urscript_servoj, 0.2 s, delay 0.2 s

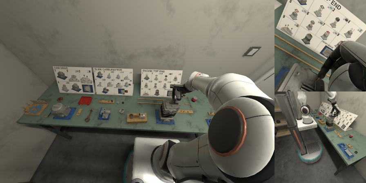R joints 22 -9 133 4 39 -38, 453 -110 1032, -22 3 -97, 97 -7 -22, 0, tips 25 54 154, 26 79 156, 9 62 93, -14 58 83, -31 58 75. Torso joints 571. Base. Head 3 49. Camera 18 160 1634, 65 3 -76, 5 -100 0
servoj([0.3864, -0.1562, 2.3297, 0.0744, 0.6774, -0.6680])
rq_move(255)
set_thumb([0.025, 0.054, 0.154])
set_index([0.026, 0.079, 0.156])
set_middle([0.009, 0.062, 0.093])
set_ring([-0.014, 0.058, 0.083])
set_little([-0.031, 0.058, 0.075])
set_torso([0.571])
set_base([0.000, 0.000, 0.0000])
set_head([0.0530, 0.8625])

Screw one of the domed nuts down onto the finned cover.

servoj([0.2895, -0.1948, 2.3674, -0.3178, 0.6543, 0.1418])
set_thumb([0.026, 0.062, 0.151])
set_index([0.028, 0.070, 0.151])
set_middle([0.009, 0.064, 0.090])
set_ring([-0.015, 0.061, 0.080])
set_little([-0.030, 0.059, 0.073])
set_base([0.000, 0.000, -0.0001])
